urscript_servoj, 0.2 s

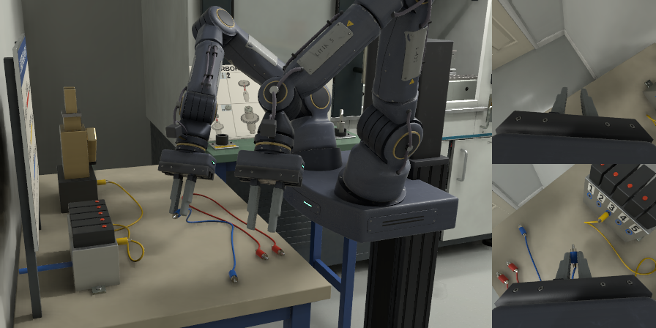R joints -14 56 27 91 -61 31 22, 517 132 937, 31 40 -86, 79 -61 1, 12. L joints 7 13 -3 119 -68 40 92, 431 381 992, 30 40 -87, 80 -59 0, 25. Torso joints 538. Base. Camera 753 1159 1344, -34 -90 -28, -94 35 1
servoj([-0.2428, 0.9832, 0.4775, 1.5799, -1.0581, 0.5339, 0.3918]) # right
rq_move(226) # right
servoj([0.1169, 0.2220, -0.0561, 2.0772, -1.1924, 0.7050, 1.6141]) # left
rq_move(197) # left
set_torso([0.538])
set_base([0.000, 0.000, 0.0000])

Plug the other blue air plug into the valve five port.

servoj([-0.2101, 0.8831, 0.3913, 1.6841, -1.0807, 0.4748, 0.5202]) # right
rq_move(254) # right
servoj([0.0161, 0.3423, -0.0411, 2.0421, -1.1968, 0.8349, 1.9007]) # left
set_base([0.000, 0.000, -0.0002])
